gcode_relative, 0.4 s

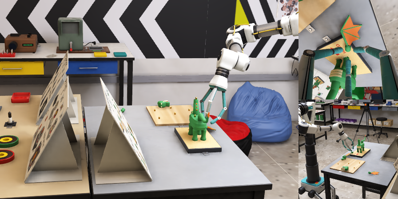R 587 -21 63, 34 30 -89, -50 86 10, 32, tips 0 -23 200, 19 11 199, -19 11 199. Base. Camera 1171 1737 709, -17 -94 -29, -98 17 3

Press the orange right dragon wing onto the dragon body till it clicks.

G91 G1 X6.8 Y5.5 Z-16.9
